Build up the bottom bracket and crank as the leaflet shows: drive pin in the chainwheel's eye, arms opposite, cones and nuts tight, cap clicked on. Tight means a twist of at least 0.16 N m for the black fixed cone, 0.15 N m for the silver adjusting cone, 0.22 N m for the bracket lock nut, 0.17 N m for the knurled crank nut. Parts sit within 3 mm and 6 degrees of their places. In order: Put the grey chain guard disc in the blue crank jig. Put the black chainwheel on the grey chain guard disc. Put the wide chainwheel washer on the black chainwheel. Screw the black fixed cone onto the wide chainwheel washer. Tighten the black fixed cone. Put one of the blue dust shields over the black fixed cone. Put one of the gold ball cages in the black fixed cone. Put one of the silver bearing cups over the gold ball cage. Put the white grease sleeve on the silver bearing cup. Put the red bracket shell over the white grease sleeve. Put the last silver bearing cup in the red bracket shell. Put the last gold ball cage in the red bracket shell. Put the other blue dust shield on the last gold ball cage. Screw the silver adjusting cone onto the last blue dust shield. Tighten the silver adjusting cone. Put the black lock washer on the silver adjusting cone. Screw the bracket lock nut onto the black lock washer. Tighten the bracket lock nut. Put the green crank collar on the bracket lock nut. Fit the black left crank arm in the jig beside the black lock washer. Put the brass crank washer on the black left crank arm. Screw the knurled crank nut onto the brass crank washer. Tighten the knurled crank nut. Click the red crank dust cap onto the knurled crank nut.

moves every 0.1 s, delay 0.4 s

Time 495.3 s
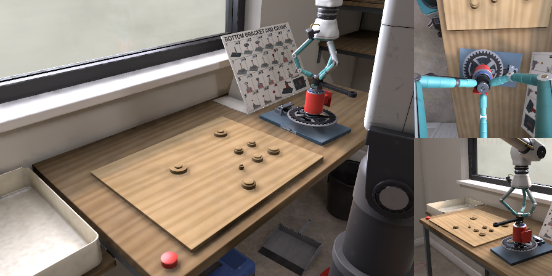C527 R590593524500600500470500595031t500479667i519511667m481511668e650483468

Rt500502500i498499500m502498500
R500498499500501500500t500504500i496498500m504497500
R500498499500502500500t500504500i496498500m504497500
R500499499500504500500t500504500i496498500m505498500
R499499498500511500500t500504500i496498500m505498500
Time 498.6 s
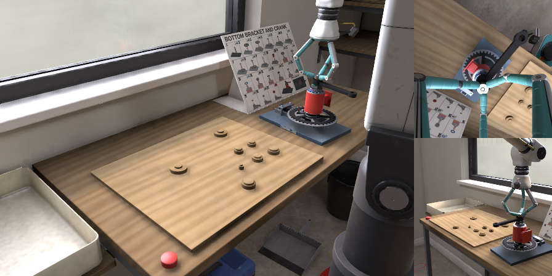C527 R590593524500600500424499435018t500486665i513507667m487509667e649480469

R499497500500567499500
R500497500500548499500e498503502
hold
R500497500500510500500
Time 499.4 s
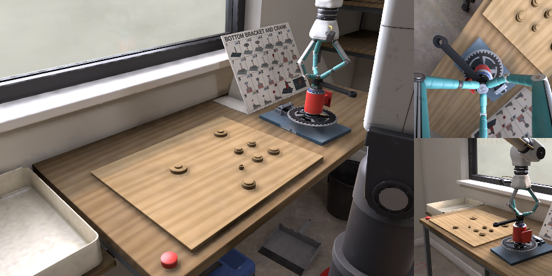C527 R590593524500600500418500558018t500485665i513506667m486509667e648479469

R501497500500496500500t500499500i499500500m501500500
R500498500500489499500i501500500m500500501
R500498499500479499500t500499500i501501500m499501500
R500499499500462499500t500499500i502501500m498501500
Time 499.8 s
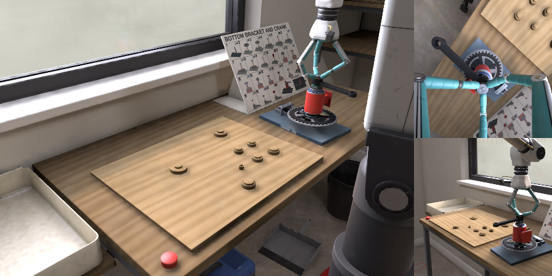C527 R590593524500600500419499559018t500485665i513507667m486508667e649479469

R500499499500447500500t500498499m498501499
R500499499500436500500t500497499i503502500m497502500
R500499498500431500500e500507501
R501498498500430499500t500501500
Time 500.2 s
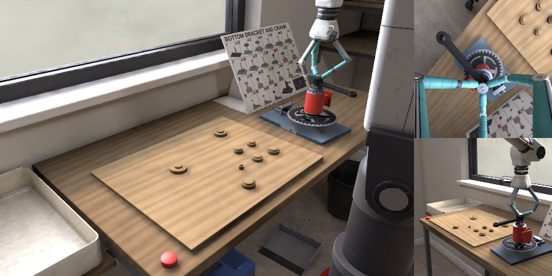C527 R590593524500600501412500547022t500482666i514507667m485509668e648479469

R500498498500430500500t500500501i502501500
R500498498500430500500
R500499498500429500500t500498502i501501500m499500500
R500499498501429500500
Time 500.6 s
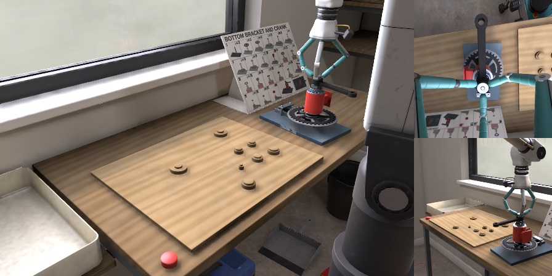C527 R590593524500600500401500488028t500479665i517509667m482511667e648479469

R500499499501429500500
R500498499501430500500e501505500
R500498498500430500500
R500498498500430500500
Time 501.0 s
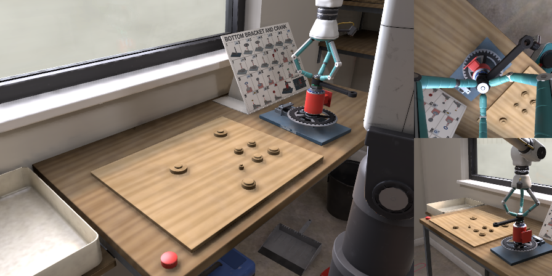C527 R590593524500600500448500414030t500479667i519510668m481511667e649480469

R500499498500429500500
R500499499501429500500
R500499499501429500500e499504501
R500498498501430500500
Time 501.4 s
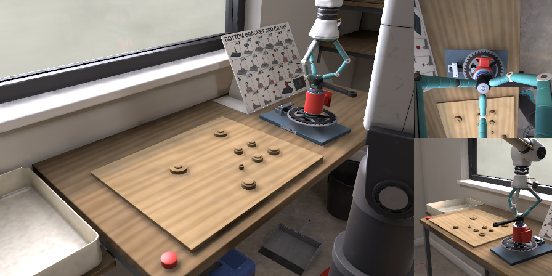C527 R590593524500600500516500401031t500478668i519511668m481511667e649481469

R500498498500430500500
R500498498500430500500
R500499499500429500500
R500499499500429500500e501505500
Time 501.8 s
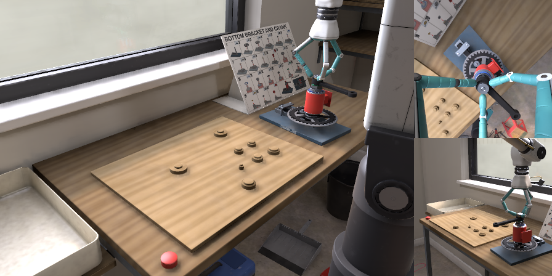C527 R590593524500600500587500452031t500478668i519511668m481511667e649481469

R500498499500429500500
R500498498500430500500
R500499498500430500500
R500499498500430500500
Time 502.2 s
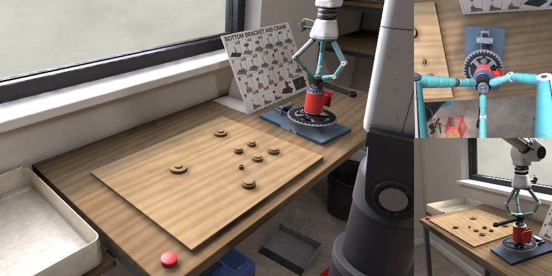C527 R590593524500600500596500529031t500478668i519511668m481511667e649481468

R499498498500429500500
R500498498500429500500e501505500
R500498498500433500500
R500499499500452500500
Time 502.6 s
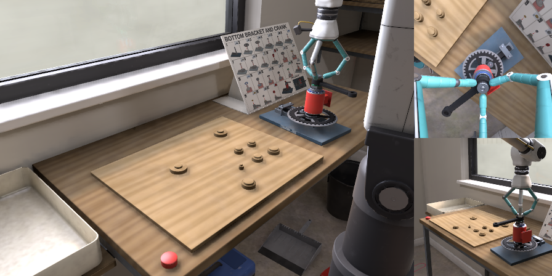C527 R590593524500600500545500589031t500478668i519511668m481511667e649482468

R500499499500473500500
hold
hold
hold
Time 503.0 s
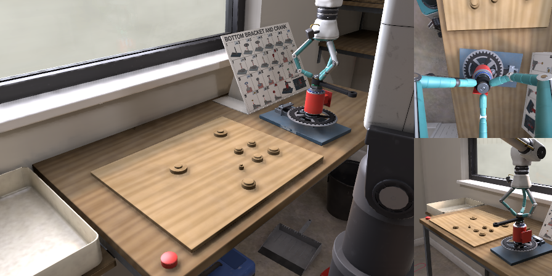C527 R590593524500600500469500595031t500478668i519511668m481511667e650483468

hold
R500498498500501500500t500505500i496498500m504497500
R500498498500502500500
R500498498500503500500t500505500i496498500m504498500
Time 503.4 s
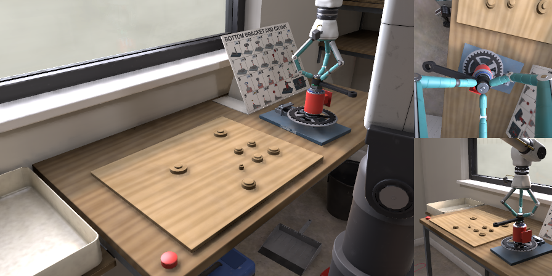C527 R590593524500600500455500589031t500478668i519511668m481511667e650483468

R500499498500504500500t500505500i496498500m504498500
R499499499500510500500t500500499i496498500m501500500
R499499499500520500500t500504497i496497497m505497497
R499499499500536500500t500513492i486492491m514492491
R500499498500552500500t500517490i482490488m518489488
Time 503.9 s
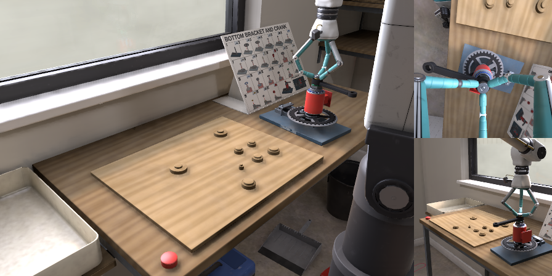C527 R590593524500600500457500590021t500484668i515508668m485509668e650483468

R499498498501562500500i482491489
R499498499500567500500t500517489i480489487m519488487e499503501
R499497499500568500500t500518489i478489486m520487486
R499497499500568500500t500519488i476487484m523486485
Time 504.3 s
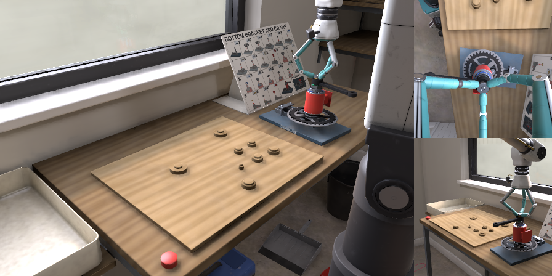C527 R590593524500600500482501598018t500485667i514507667m486508667e650483468

R500497499500568500500t500520487i475487483m524485483
R499497499500568500500
R499497499500569500500
R500497499500569500500e499502501
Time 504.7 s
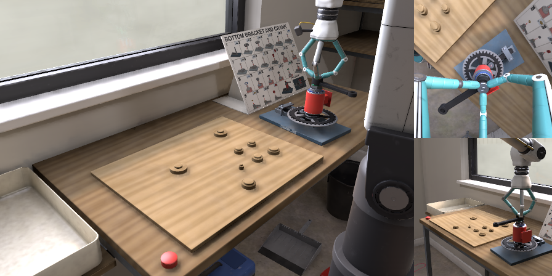C527 R590593524500600500554500584018t500486666i514507667m487508666e650483468

R500497499500569501500
R500497499500568501500
R500497499500568501500
R500497499499568500500
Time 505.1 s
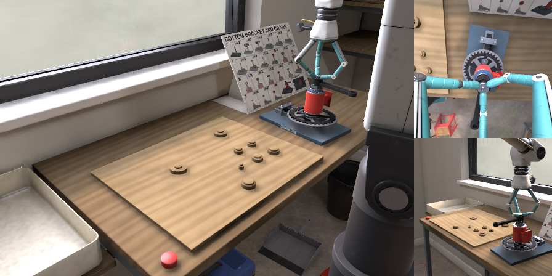C527 R590594524500600500598499522018t500486666i514507667m487508666e649482468

R500497499500569500500
R500497499500569500500e499502501
R500497498500569500500
R500497498500565501500
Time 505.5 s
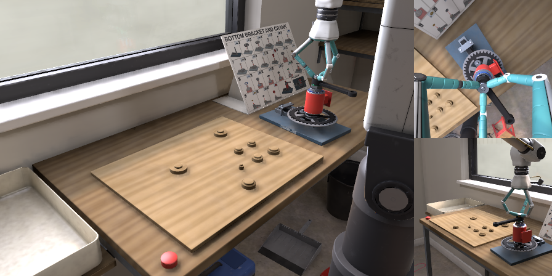C527 R590594524500600500585500447018t500486666i514508667m487508666e649481468

R500497498500547501500
Rt500519488i474487482
Rt500515492i478489486m519487487
Rt500513493i481491488m516489489
